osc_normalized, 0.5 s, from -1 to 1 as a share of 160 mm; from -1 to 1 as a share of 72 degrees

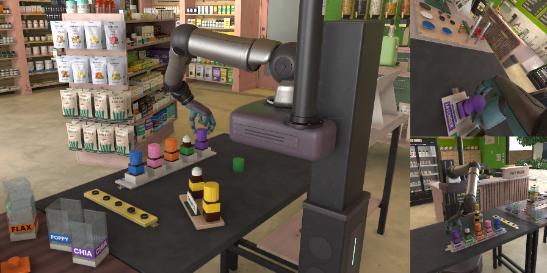R 576 -234 112, 0 0 -100, -75 -66 0, 38, tips 12 20 124, 25 72 125, 6 74 125, -11 43 56, -22 41 51. Base. Camera -442 946 582, 62 -73 -30, -76 -65 0

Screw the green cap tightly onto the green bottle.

[0.003, 0.004, 0.050, -0.005, 0.002, 0.679, -0.16, 0.025, -0.049, -0.001, -0.010, 0.054, 0.001, -0.004, 0.037, 0.001, 0.002, -0.016, 0.060, 0.001, -0.008, 0.023, 0.000, 0.000, 0.000]
